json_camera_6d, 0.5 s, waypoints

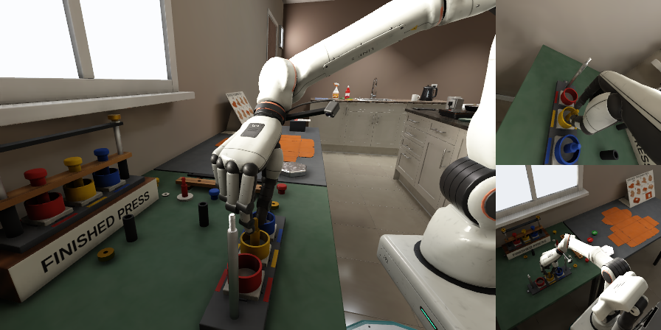R 14 103 452, -1 97 24, -56 20 -80, 6, tips 21 47 176, 22 87 178, 9 62 101, -14 58 87, -30 56 79. Base. Camera 337, 0 -95 -33
{"arm": {"position": [0.014, 0.103, 0.452], "rotation": [0.829, 0.145, -0.541, -0.560, 0.198, -0.805], "gripper": 0.006, "thumb": [0.021, 0.047, 0.176], "index": [0.022, 0.087, 0.178], "middle": [0.009, 0.062, 0.101], "ring": [-0.014, 0.058, 0.087], "little": [-0.030, 0.056, 0.079]}, "base": [0.000, 0.000, 0.000]}

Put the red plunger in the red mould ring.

{"arm": {"position": [-0.003, 0.071, 0.464], "rotation": [0.829, 0.145, -0.541, -0.560, 0.198, -0.805], "gripper": 0.006, "thumb": [0.020, 0.047, 0.176], "index": [0.022, 0.086, 0.178], "middle": [0.009, 0.062, 0.105], "ring": [-0.014, 0.058, 0.093], "little": [-0.030, 0.055, 0.084]}, "base": [0.000, 0.000, 0.000]}
